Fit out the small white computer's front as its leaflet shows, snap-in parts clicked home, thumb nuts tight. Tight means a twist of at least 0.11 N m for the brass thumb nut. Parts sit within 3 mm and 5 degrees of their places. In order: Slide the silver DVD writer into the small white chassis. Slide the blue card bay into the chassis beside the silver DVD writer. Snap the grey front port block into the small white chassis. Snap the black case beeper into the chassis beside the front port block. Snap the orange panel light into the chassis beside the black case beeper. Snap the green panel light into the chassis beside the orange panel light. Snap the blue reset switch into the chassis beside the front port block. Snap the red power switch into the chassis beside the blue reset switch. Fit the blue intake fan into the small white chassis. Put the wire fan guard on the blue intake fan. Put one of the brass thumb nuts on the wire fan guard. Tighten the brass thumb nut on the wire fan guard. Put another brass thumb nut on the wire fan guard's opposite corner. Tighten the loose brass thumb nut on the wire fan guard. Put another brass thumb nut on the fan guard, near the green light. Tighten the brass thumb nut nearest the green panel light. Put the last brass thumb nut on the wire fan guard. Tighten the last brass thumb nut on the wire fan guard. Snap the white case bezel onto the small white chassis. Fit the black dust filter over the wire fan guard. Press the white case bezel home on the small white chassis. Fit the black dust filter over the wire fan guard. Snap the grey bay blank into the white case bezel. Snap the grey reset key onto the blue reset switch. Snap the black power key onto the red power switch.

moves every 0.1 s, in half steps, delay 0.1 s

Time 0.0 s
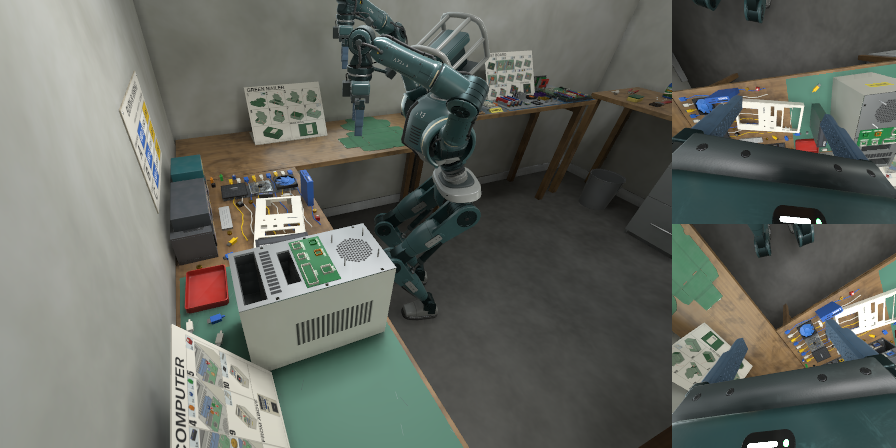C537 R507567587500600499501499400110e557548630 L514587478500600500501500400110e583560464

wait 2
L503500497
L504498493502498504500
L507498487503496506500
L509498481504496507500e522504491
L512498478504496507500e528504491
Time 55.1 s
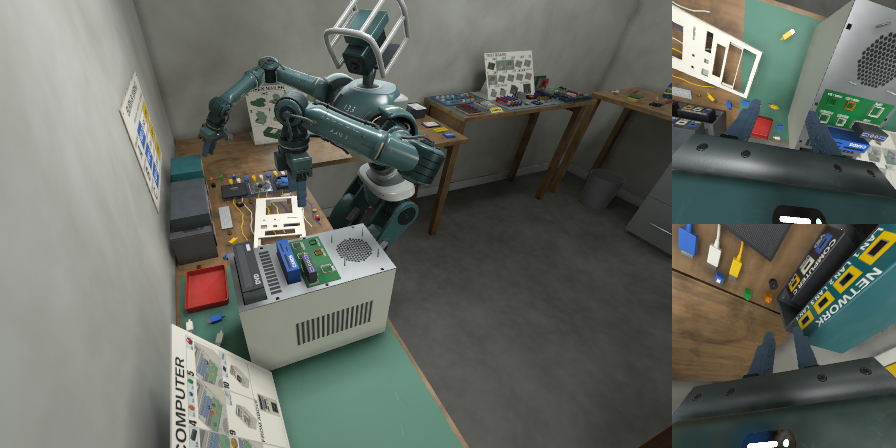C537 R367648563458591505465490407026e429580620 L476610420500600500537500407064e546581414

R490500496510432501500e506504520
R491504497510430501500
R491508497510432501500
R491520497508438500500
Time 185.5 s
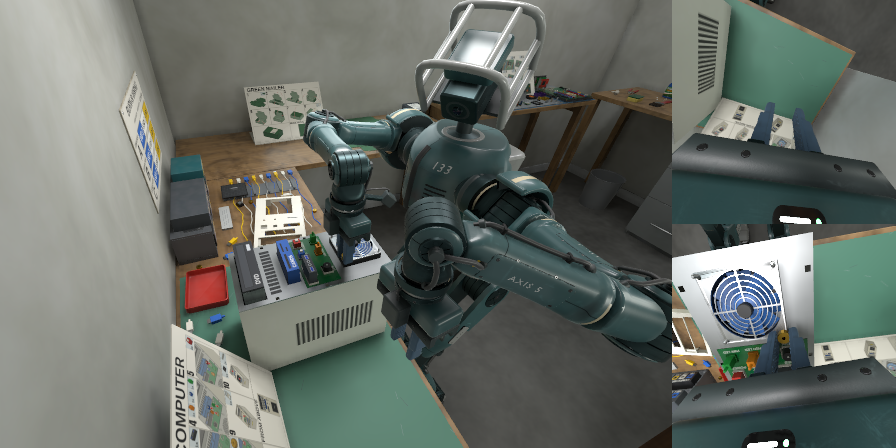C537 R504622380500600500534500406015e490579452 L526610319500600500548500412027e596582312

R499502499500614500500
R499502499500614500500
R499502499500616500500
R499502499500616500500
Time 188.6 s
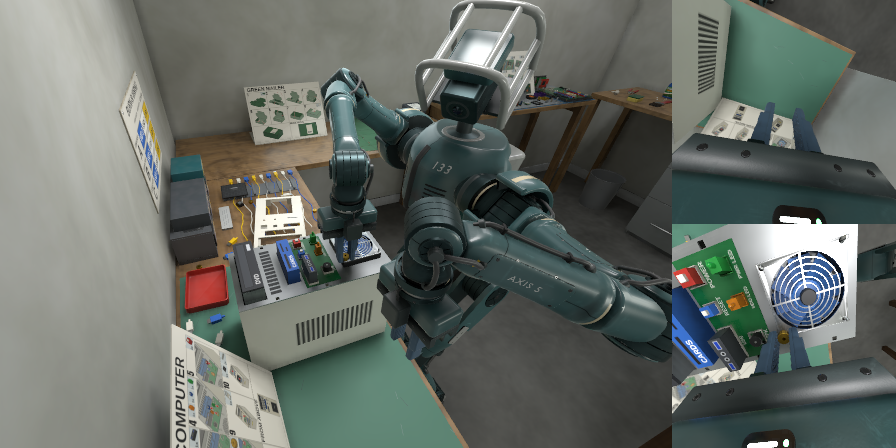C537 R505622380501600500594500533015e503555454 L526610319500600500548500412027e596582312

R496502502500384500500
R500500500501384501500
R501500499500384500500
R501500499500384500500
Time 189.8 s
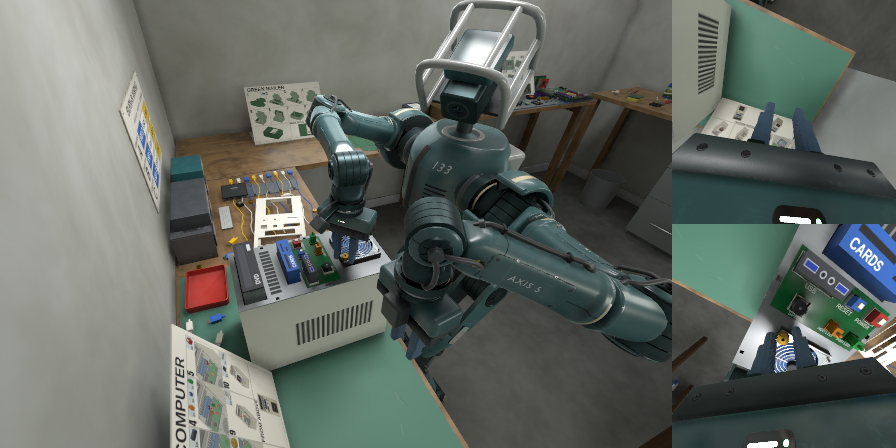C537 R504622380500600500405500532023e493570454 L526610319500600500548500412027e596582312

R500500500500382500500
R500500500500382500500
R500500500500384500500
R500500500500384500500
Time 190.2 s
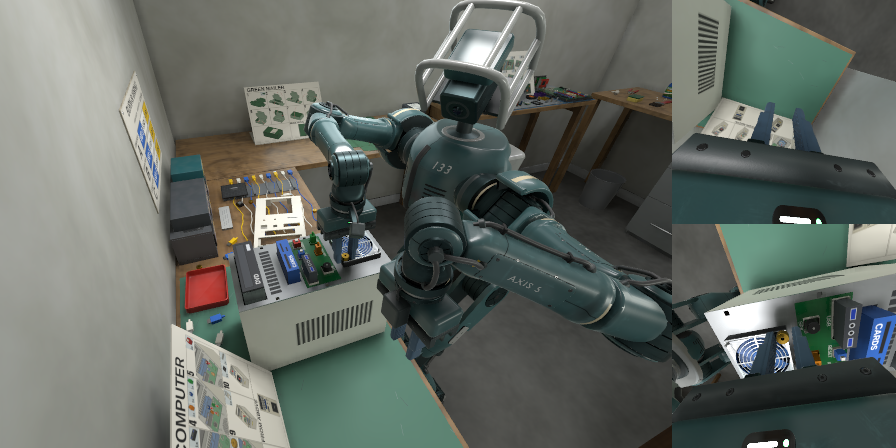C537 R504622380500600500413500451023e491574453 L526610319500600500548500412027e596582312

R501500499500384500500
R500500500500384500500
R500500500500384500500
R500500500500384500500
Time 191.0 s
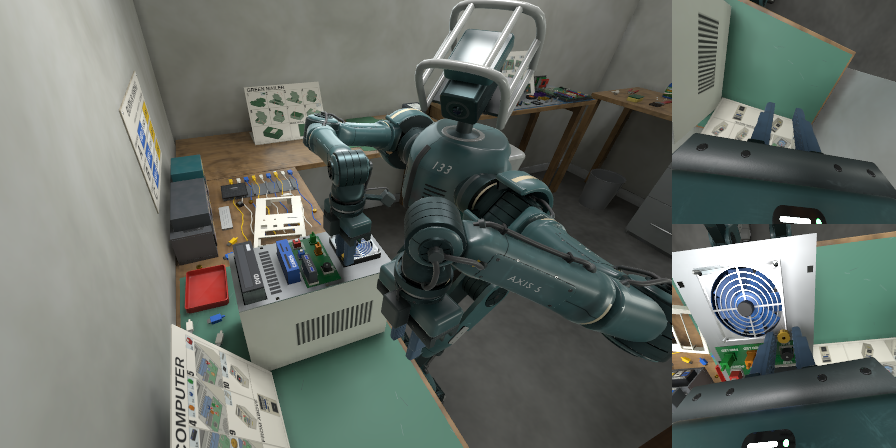C537 R504622380500600500556500417023e490581452 L526610319500600500548500412027e596582312

R500500500500476500500
R500500500500560500500e502486504
R500500500500606500500
R500500500500616500500
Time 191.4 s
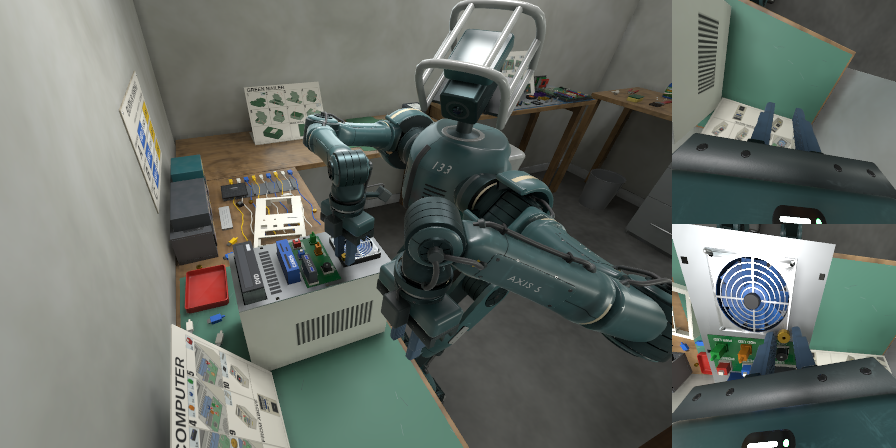C537 R504622380500600500557500418023e490581452 L526610319500600500548500412027e596582312

R500502500500616500500
R500500500500616500500
R500500500500616500500
R500500500500618500494
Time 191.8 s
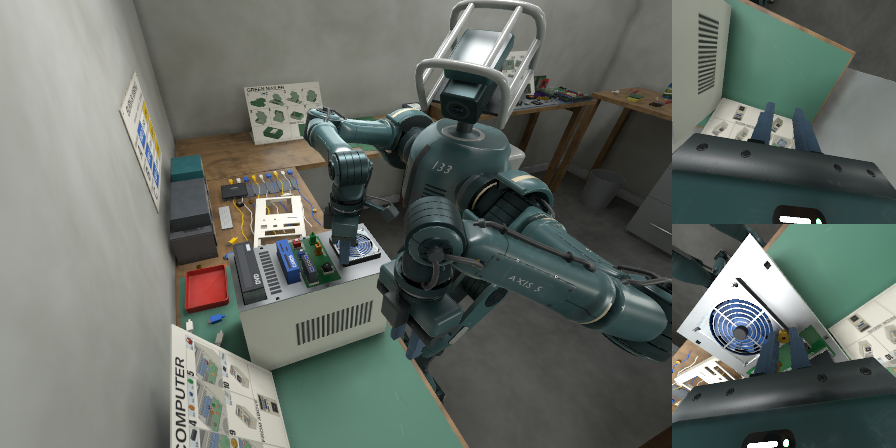C537 R504622380500600500477500403015e490578453 L526610319500600500548500412027e596582312

R499500499500618500500
R500500497500616500500
R499500499499616501500
R499500499499616501500
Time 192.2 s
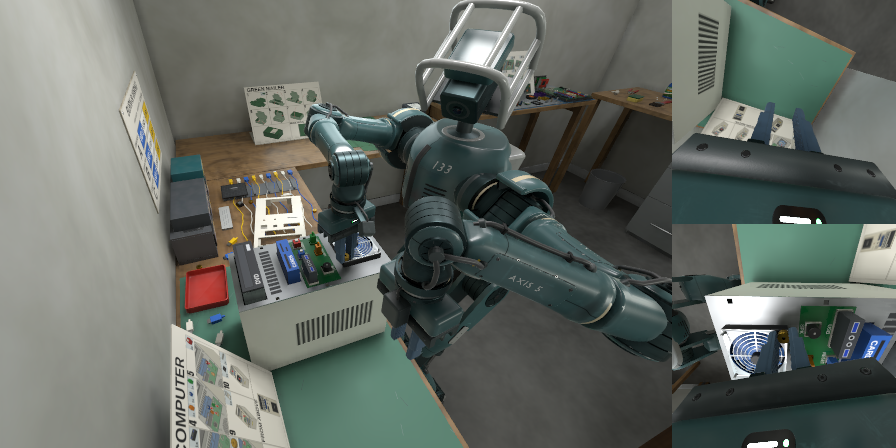C537 R504622380500600500413500451015e491575453 L526610319500600500548500412027e596582312

R497500497499618501500
R497500497500618500500e510476504
R497500497500618500500
R497500497499616501500
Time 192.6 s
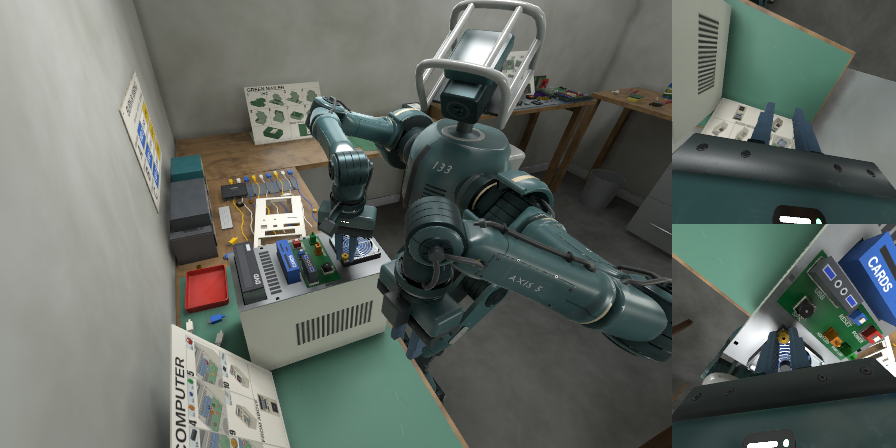C537 R505622380501600500405501532015e492571454 L526610319500600500548500412027e596582312

R496500499500616503500
R496502499500616503500
R496502499500618500500
R496502499500618500500
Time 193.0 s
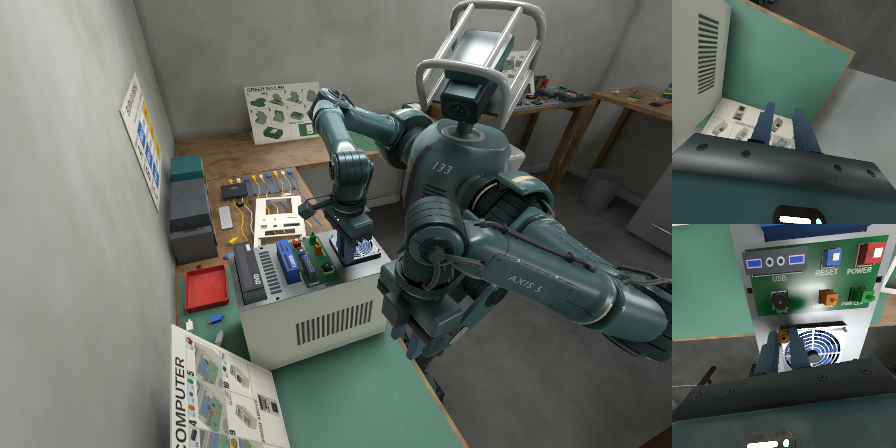C537 R505622380500600500460500592015e494567454 L526610319500600500548500412027e596582312

R494502500501618501500
R494502500501616501500
R494502500501616501500
R494502500501616501500
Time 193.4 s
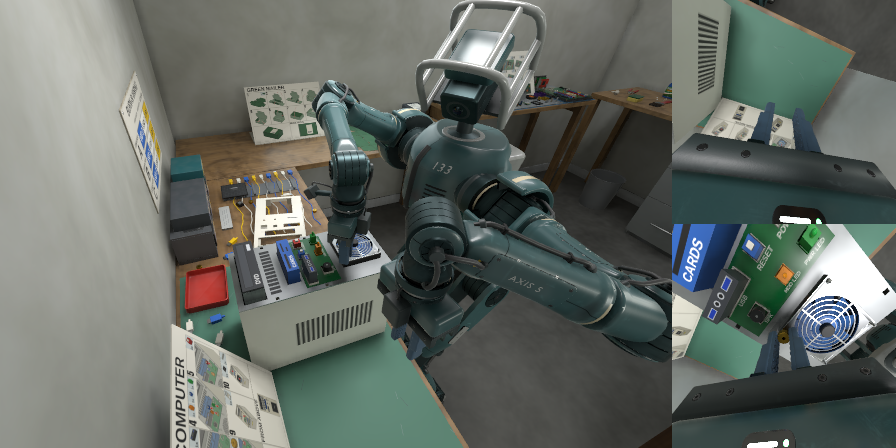C537 R505622380501600499541500591015e497562454 L526610319500600500548500412027e596582312

R494502500501618501500
R494502503501610501500
R494502503501570501500
R494502503501528501500
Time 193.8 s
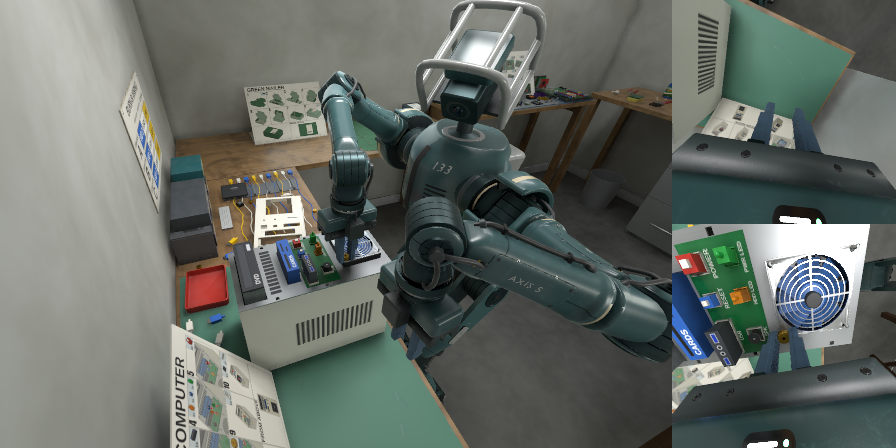C537 R505622380501600499593500535015e501557454 L526610319500600500548500412027e596582312

hold
hold
R500500500500500500500
hold
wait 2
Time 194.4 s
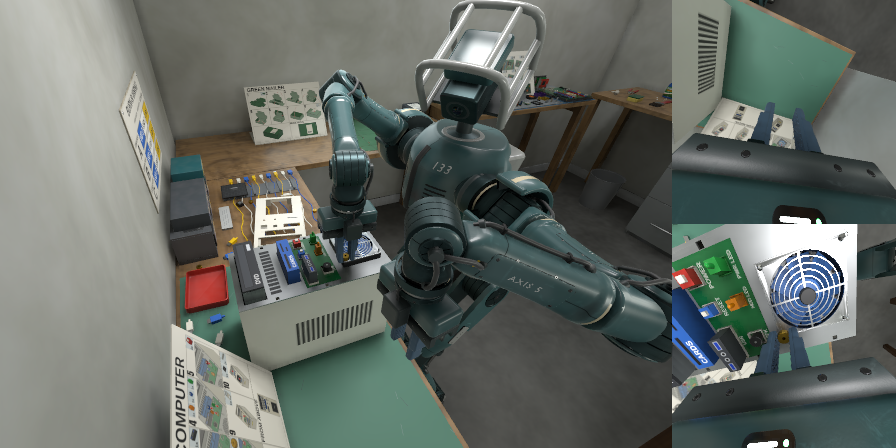C537 R505622380501600499595500530015e502556454 L526610319500600500548500412027e596582312

R496500502501456501510
R496502502501412501508
R496502502500392500500
R500500500500392500500
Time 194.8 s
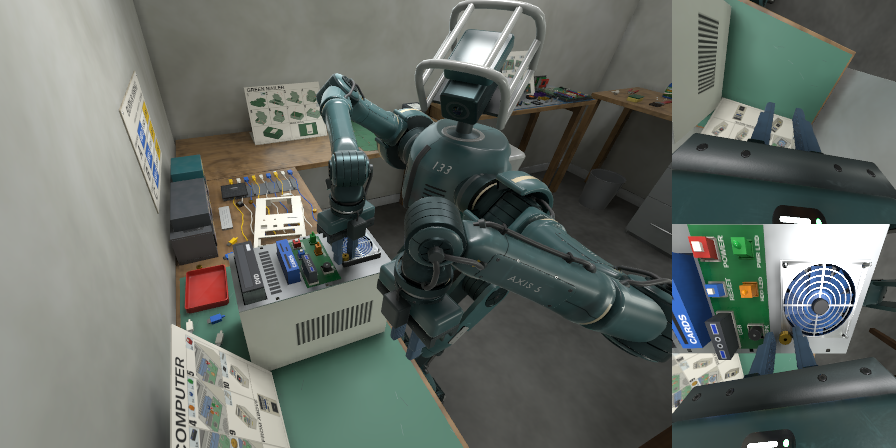C537 R504622380500600500577500564023e500558454 L526610319500600500548500412027e596582312

R500498500500390500500
R500500500500392500500
R500500500500392500500
R501500501500392500500
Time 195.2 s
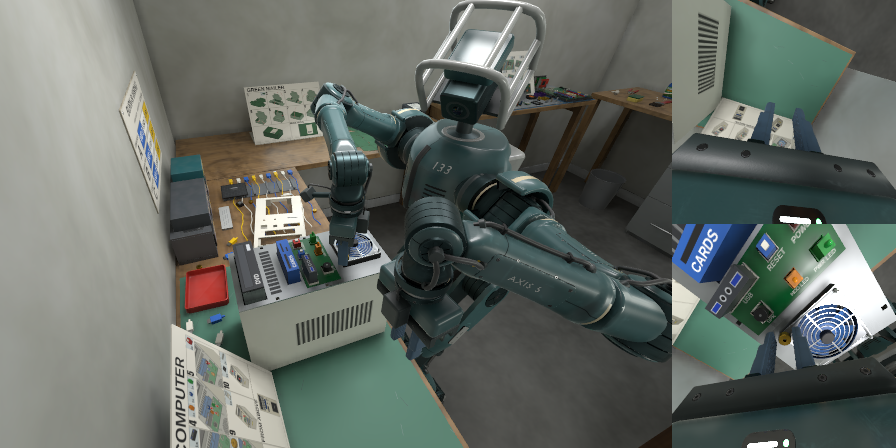C537 R504622380500600500510500600023e496563454 L526610319500600500548500412027e596582312

R501500499500390500500
R501500499500390500500
R500500500500392500500
R500500500500392500500
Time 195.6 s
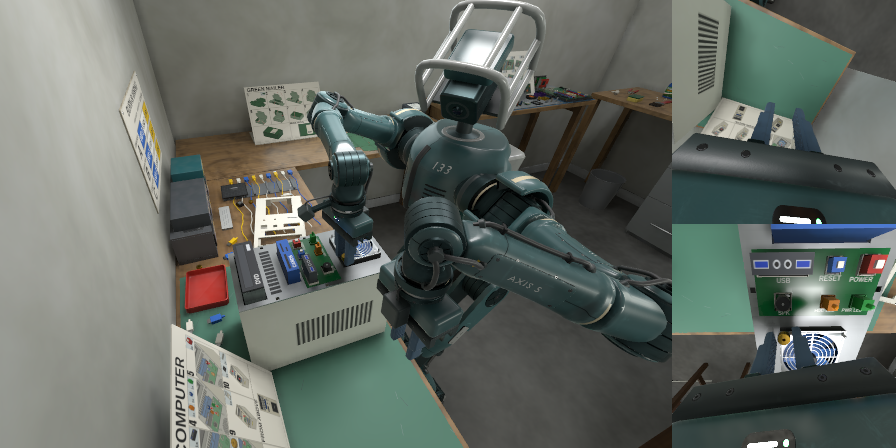C537 R504622380500600500437500577023e494568454 L526610319500600500548500412027e596582312

R500500500500392500500
R500500500500392500500
R500500500500392500500
R500500500500392500500
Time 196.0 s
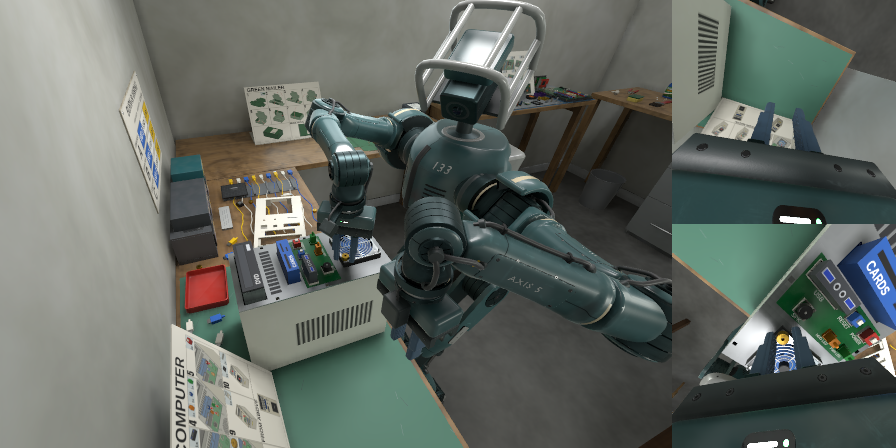C537 R504622380500600500401500511023e492572453 L526610319500600500548500412027e596582312

R500500500500392500500
R500500500500392500500
R500500500500390500500
R500500500500390500500
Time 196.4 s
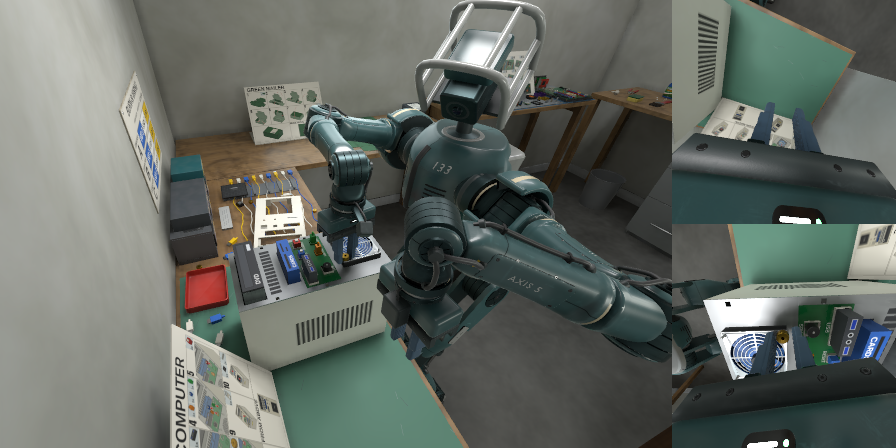C537 R504622380500600500421500438023e491576453 L526610319500600500548500412027e596582312

R500500500500392500500
R501500499500392500500
R501502499500392500500
R500500500500390500500
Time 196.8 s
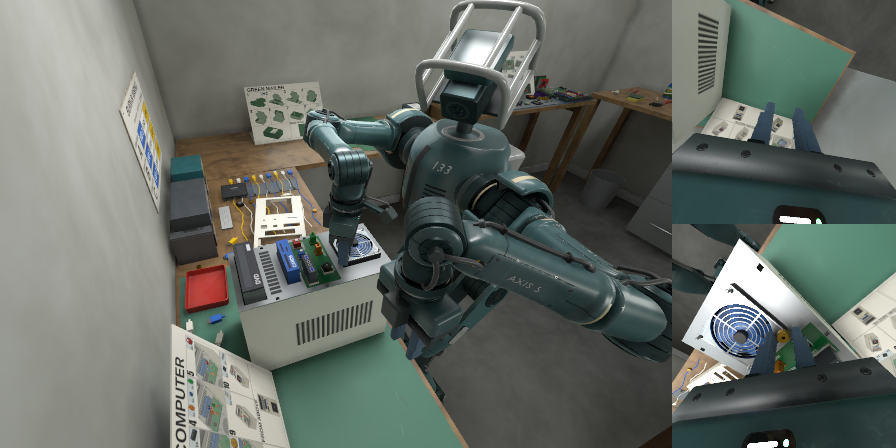C537 R504622380500600500487500401023e490579453 L526610319500600500548500412027e596582312

R500500500500392500500
R500500500500392500500
R500500500501392501500
R500500500501406501488
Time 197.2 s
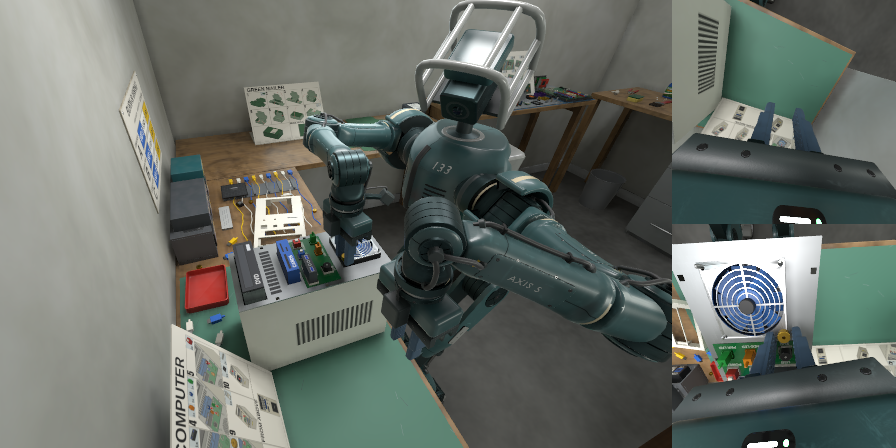C537 R504622380500600499560499420023e490581452 L526610319500600500548500412027e596582312

R500500500500480500500
R500500500500562500500
R499500501500608500500
R500500500500616500500e503482506
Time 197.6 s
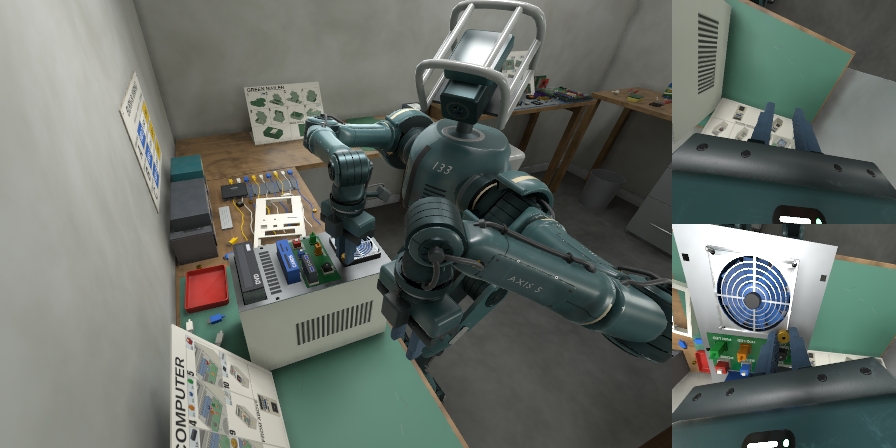C537 R504622380500600500559500419016e490582452 L526610319500600500548500412027e596582312

R500500500500616500494
R500500500500618500500
R500500500500618500500
R500500500500616500500
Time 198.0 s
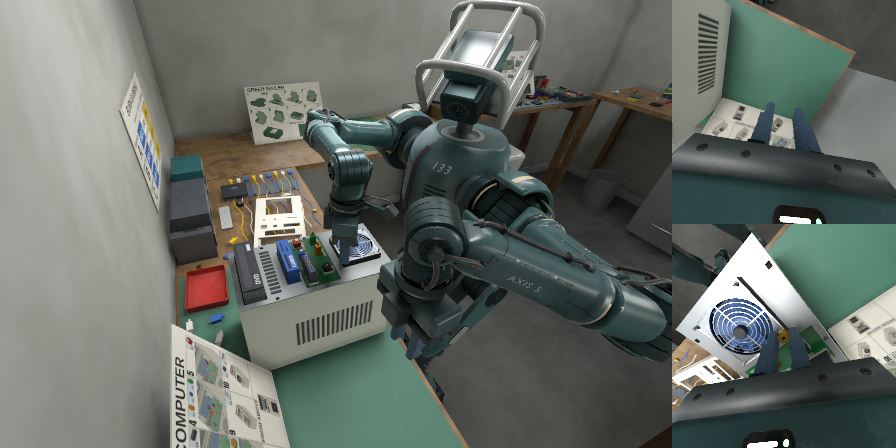C537 R504622380500600500479500402016e490578453 L526610319500600500548500412027e596582312

R499500499500616500500
R499500499500616500500
R500500497500618500500
R499500499499618501500
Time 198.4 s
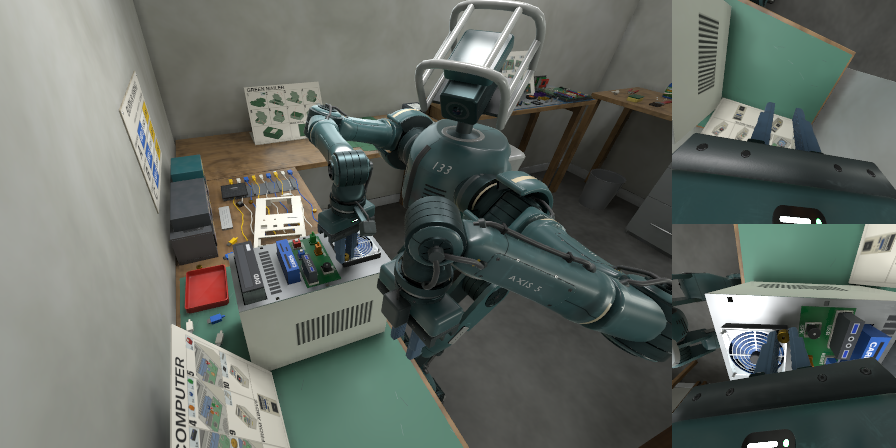C537 R504622380500600500414500449016e491576453 L526610319500600500548500412027e596582312

R497500497499618501500
R497500497499616501500
R497500497500616500500
R497500497500618500500e510474501
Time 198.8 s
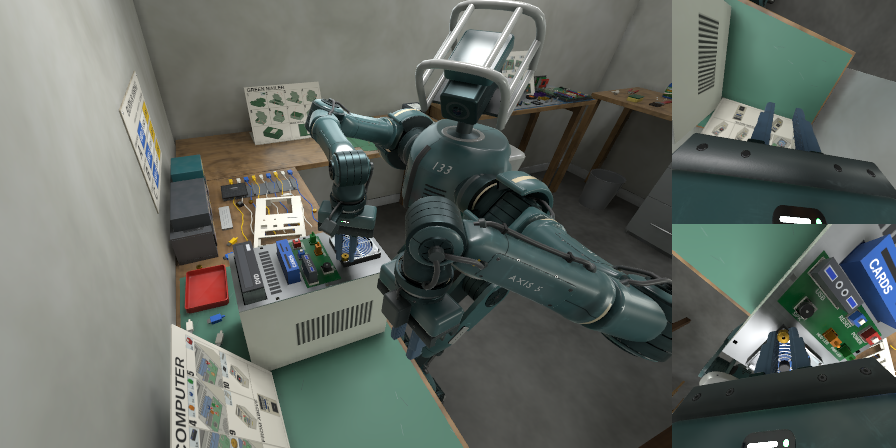C537 R505622380500600500405500530016e492573454 L526610319500600500548500412027e596582312

R497500497499618501500
R496500499500616503500
R496500499500616500500
R496502499500618500500
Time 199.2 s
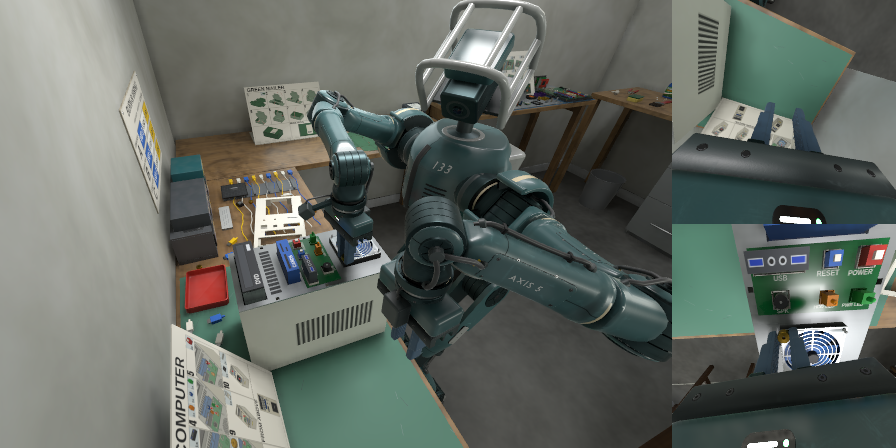C537 R505622380500600500458500591016e494568454 L526610319500600500548500412027e596582312

R494502500500618503500
R494502500501616501500
R494502500501618501500
R494502500501618501500
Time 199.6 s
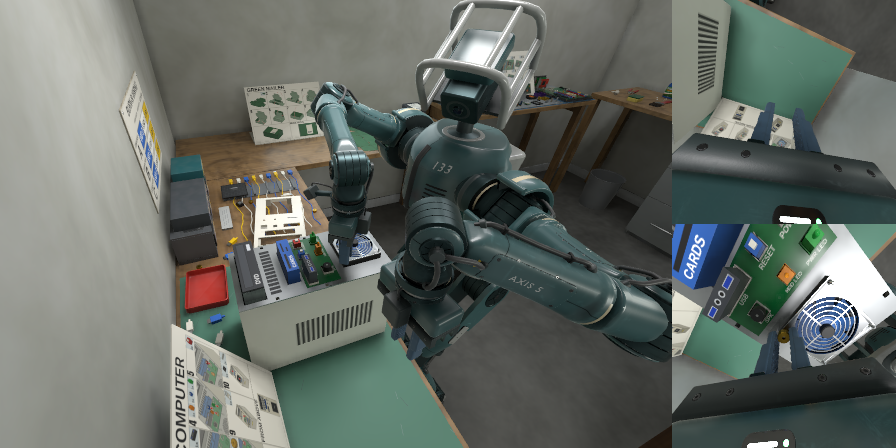C537 R505622380501600499539500592015e496563454 L526610319500600500548500412027e596582312

R494502500501618501500
R494502503501608501500
R494502503501570501500
R494502503501528501500
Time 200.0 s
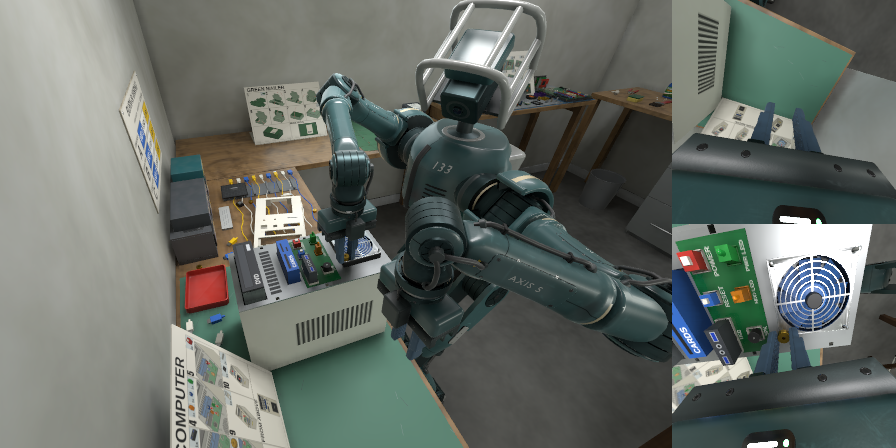C537 R505622380501600499593500538015e500558454 L526610319500600500548500412027e596582312

hold
hold
R500500500500500500500
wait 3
R496500502501454501510
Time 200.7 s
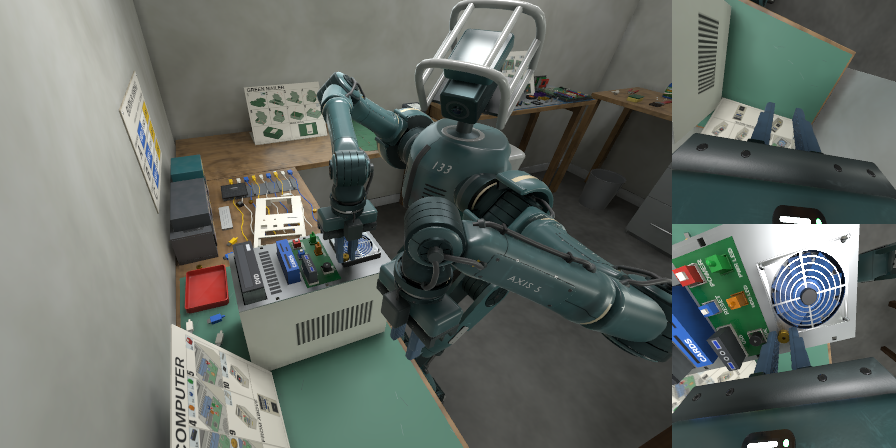C537 R505622380501600499595500532015e501558454 L526610319500600500548500412027e596582312

R496502502501408501507
R497502500500386500500
R500500500500384500500
R501498501500384500500
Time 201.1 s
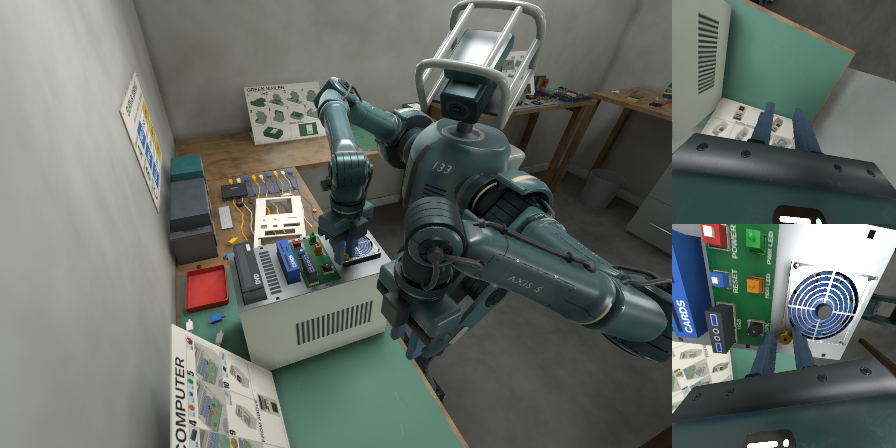C537 R504622380500600500566500575022e498561454 L526610319500600500548500412027e596582312

R500500500500384500500
R500500500500386500500
R500500500500386500500
R500500500500384500500
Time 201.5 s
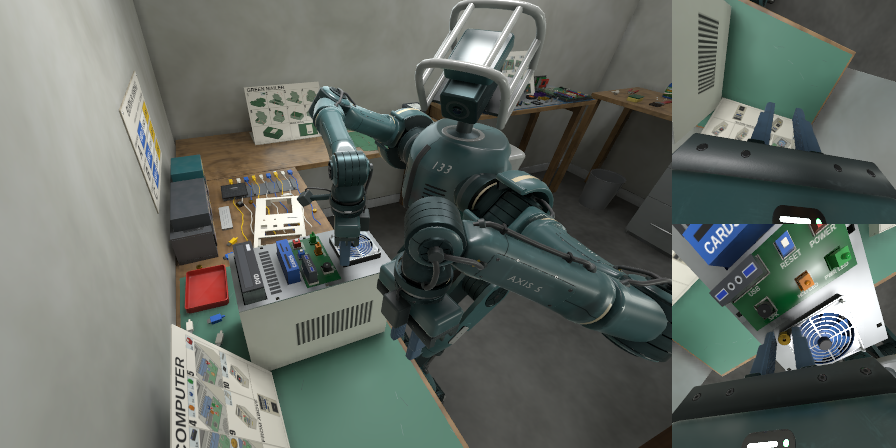C537 R504622380500600500490500600022e495566454 L526610319500600500548500412027e596582312

R500500500500384500500
R500500500500384500500
R500500500500386500500
R501500499500386500500
